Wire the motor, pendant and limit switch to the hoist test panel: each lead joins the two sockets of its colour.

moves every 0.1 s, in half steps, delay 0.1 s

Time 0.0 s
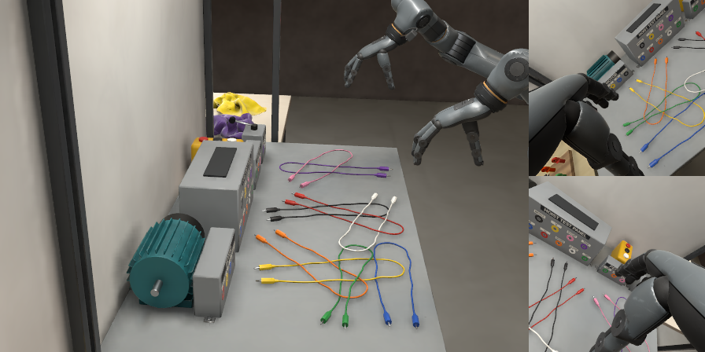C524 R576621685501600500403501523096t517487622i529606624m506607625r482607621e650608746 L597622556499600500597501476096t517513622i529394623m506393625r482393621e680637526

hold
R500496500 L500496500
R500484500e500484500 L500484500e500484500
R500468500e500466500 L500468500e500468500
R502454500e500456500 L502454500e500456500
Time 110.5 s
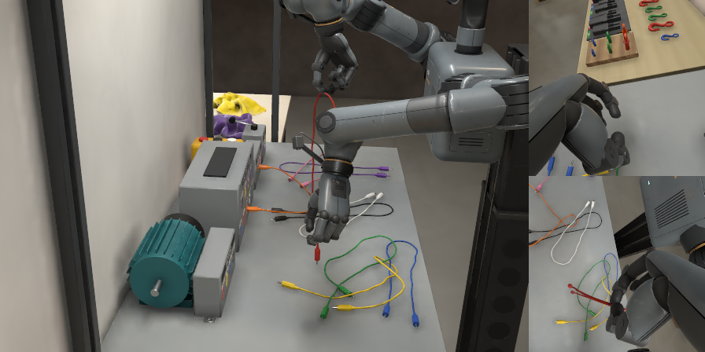C524 R538604600472590466576542550000t518536609i524549610m506545563r486543556e566569678 L527661542464593510481482597010t517472607i526436609m506456575r487460566e616584527

hold
hold
hold
hold
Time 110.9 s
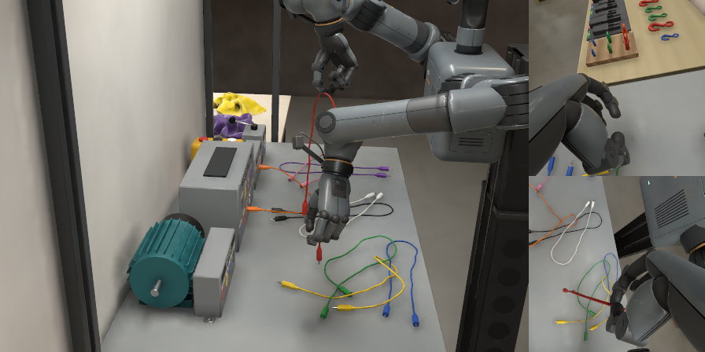C524 R538604600472590466576542550000t518536609i524549610m506545563r486543556e566569678 L527661542464593510481482597010t517472607i526436609m506456575r487460566e616584527

hold
hold
hold
hold
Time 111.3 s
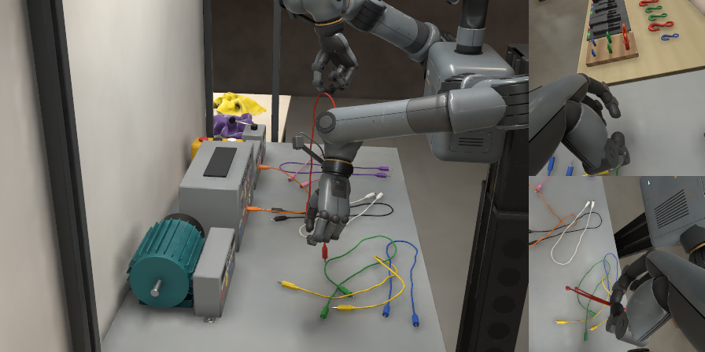C524 R538604600472590466576542550000t518536609i524549610m506545563r486543556e566569678 L527661542464593510481482597010t517472607i526436609m506456575r487460566e616584527

hold
hold
hold
hold
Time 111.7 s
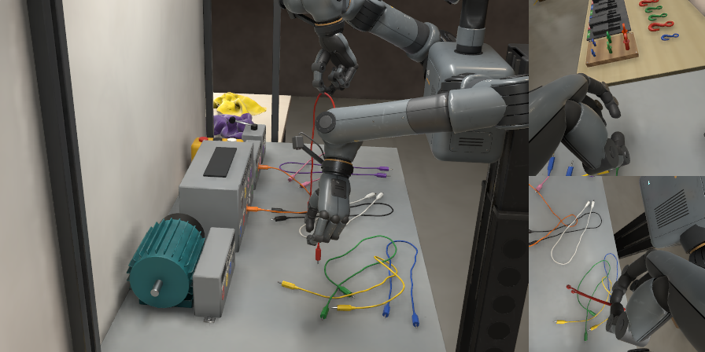C524 R538604600472590466576542550000t518536609i524549610m506545563r486543556e566569678 L527661542464593510481482597010t517472607i526436609m506456575r487460566e616584527

hold
hold
hold
hold
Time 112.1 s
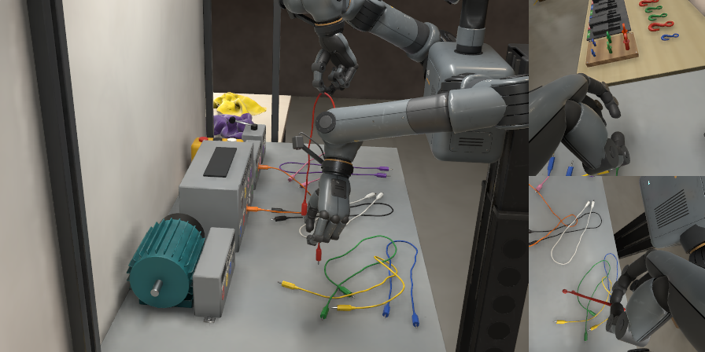C524 R538604600472590466576542550000t518536609i524549610m506545563r486543556e566569678 L527661542464593510481482597010t517472607i526436609m506456575r487460566e616584527

hold
hold
hold
hold
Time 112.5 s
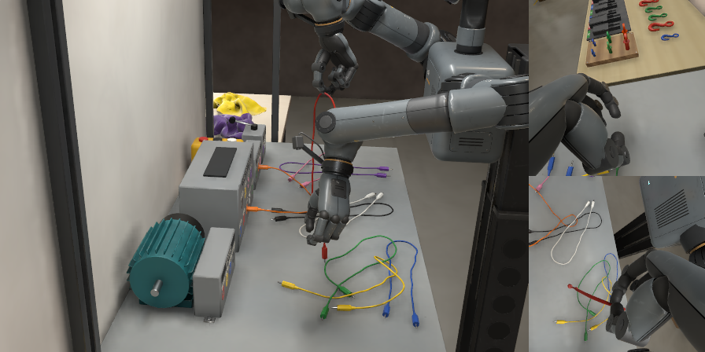C524 R538604600472590466576542550000t518536609i524549610m506545563r486543556e566569678 L527661542464593510481482597010t517472607i526436609m506456575r487460566e616584527

hold
hold
hold
hold
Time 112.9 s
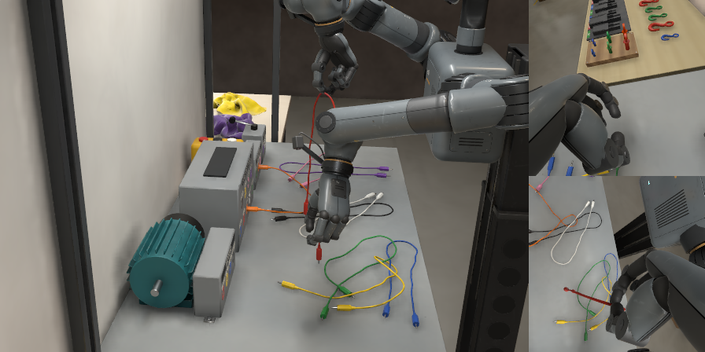C524 R538604600472590466576542550000t518536609i524549610m506545563r486543556e566569678 L527661542464593510481482597010t517472607i526436609m506456575r487460566e616584527

hold
hold
hold
hold
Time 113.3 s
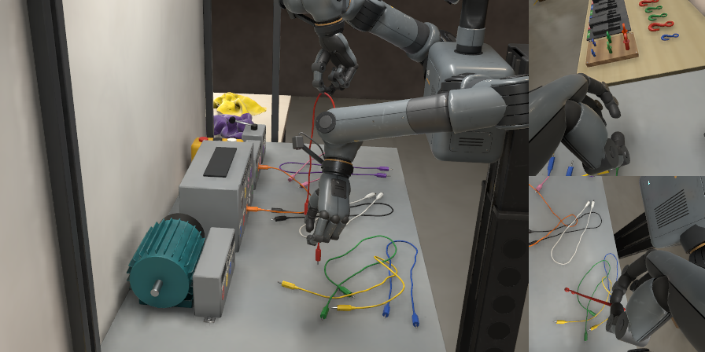C524 R538604600472590466576542550000t518536609i524549610m506545563r486543556e566569678 L527661542464593510481482597010t517472607i526436609m506456575r487460566e616584527

hold
hold
hold
hold
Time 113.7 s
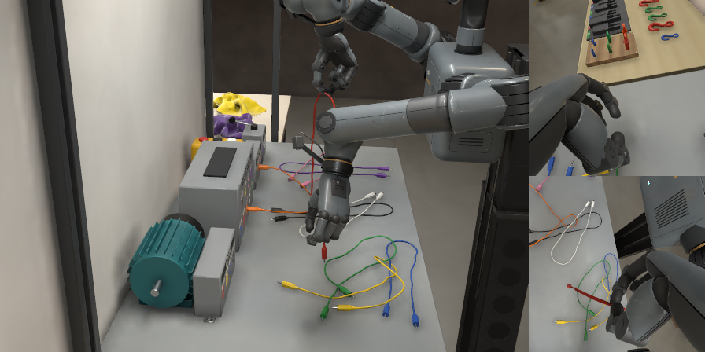C524 R538604600472590466576542550000t518536609i524549610m506545563r486543556e566569678 L527661542464593510481482597010t517472607i526436609m506456575r487460566e616584527

R498500500
R496500500
hold
hold
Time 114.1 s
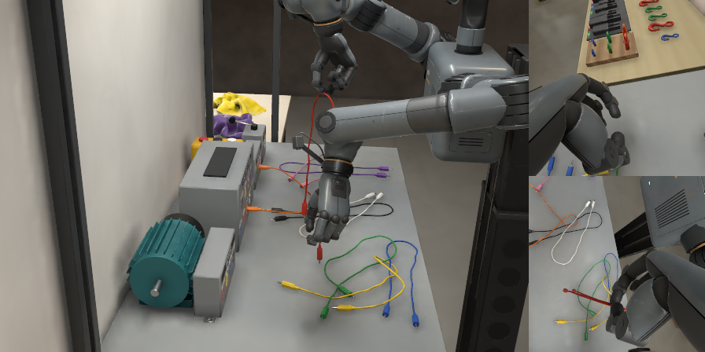C524 R537604600472590466576542550000t518536609i524549610m506545563r486543556e566569678 L527661542464593510481482597010t517472607i526436609m506456575r487460566e616584527

hold
hold
hold
hold
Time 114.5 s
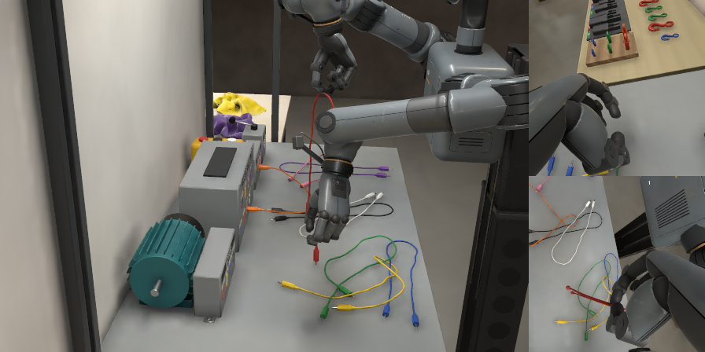C524 R538604600472590466576542550000t518536609i524549610m506545563r486543556e566569678 L527661542464593510481482597010t517472607i526436609m506456575r487460566e616584527

hold
hold
Re496508496
Re494516497
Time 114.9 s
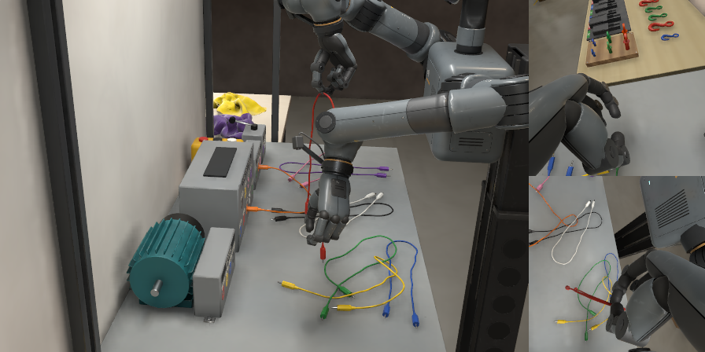C524 R537604600472590466575542550000t518536609i524549610m506545563r486543556e566569678 L527661542464593510481482597010t517472607i526436609m506456575r487460566e616584527

R496500500
R484504504
R473510509
R469518517
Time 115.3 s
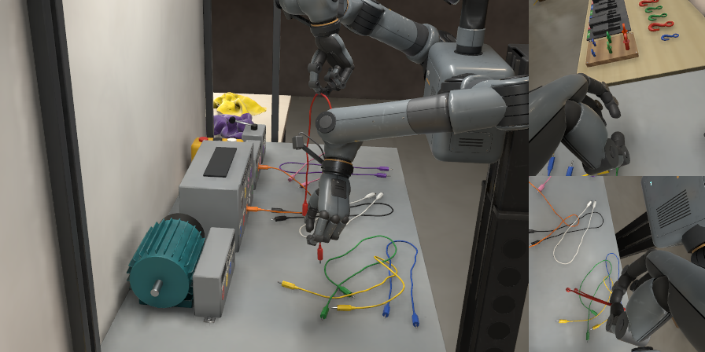C524 R534605601472590466576542550000t518536609i524549610m506545563r486543556e565572677 L527661542464593510481482597010t517472607i526436609m506456575r487460566e616585527

R470526527
R472532539502500502500e485498538
R470540547e484500546
R469546555t501513493i499487490e479510554
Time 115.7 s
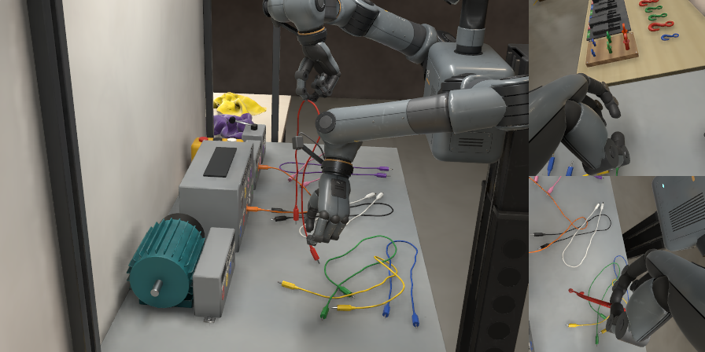C524 R528611607472590467575542551000t518536609i524549610m506545563r486543556e563573681 L527661542464593510481482597010t517472607i526436609m506456575r487460566e616584527

R468554563t501512494i499488491
R467560571502500498500
R471568579
R482578588504500498500
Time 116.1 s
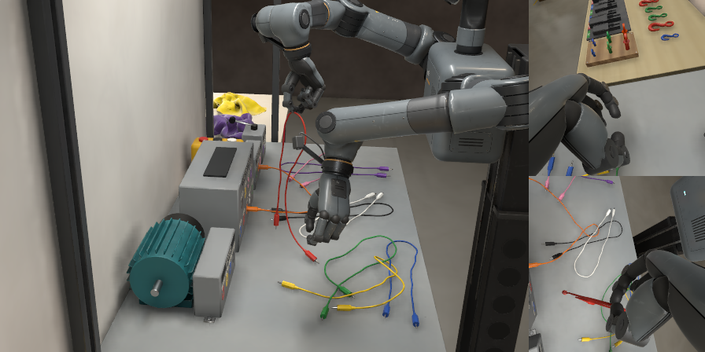C524 R521623621472591468576541551000t518536609i524549610m506545563r486543556e558577695 L527661542464593510481482597010t517472607i526436609m506456575r487460566e616584527

R495586595506500497500
R505586594508500497500t501514492i499487489
R511588591508500495500t501513493i499488490
R518590585508500495500t501514492i499487489
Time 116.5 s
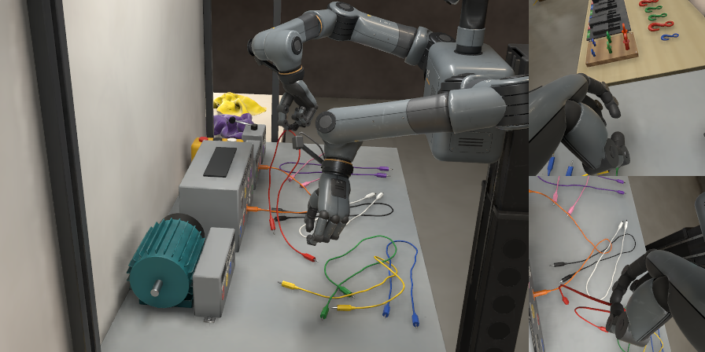C524 R521644644475592472576537553000t518536609i524549610m506545563r486543556e556585717 L527661542464593510481482597010t517472607i526436609m506456575r487460566e616584527

R524594582510500495500t501513493i499488490
R530594582512500495500t501514492i499487489e509524551
R538594579513500493500t502516491i499485488
R545594576513500493500t502519489i499483486
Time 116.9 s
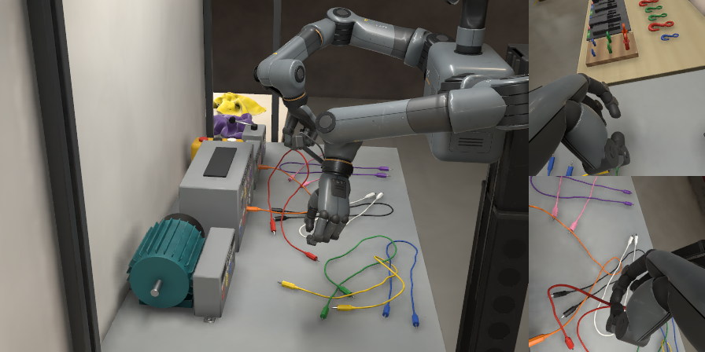C524 R526663660477595478577531555000t518536608i524549610m506545563r486543556e557589727 L527661542464593510481482597010t517472607i526436609m506456575r487460566e616584527

R551594573513500493500t502518490i499484487e513544547
R555594575511500493500t501515491i499486488e514540543
R556592577512500495500t501513493i499488490r500500499e516534539
R553584571512500495500e515528533
